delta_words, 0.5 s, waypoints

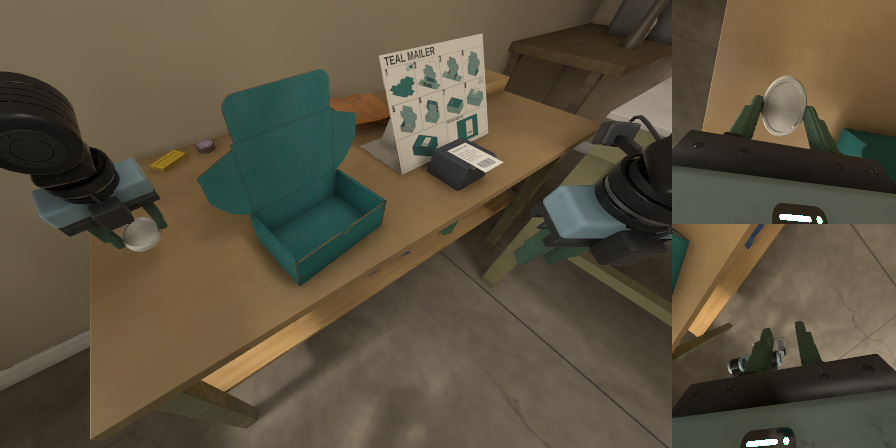R 275 276 193, 0 98 21, 100 0 0, 30. L -329 315 270, -16 97 19, 75 0 66, 55. Base. Head 0 48. Camera 438, 0 74 67, 100 0 0

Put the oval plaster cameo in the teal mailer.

R right 0 L right 142 up 7 near 64 ccw 1 close 2 B500500500
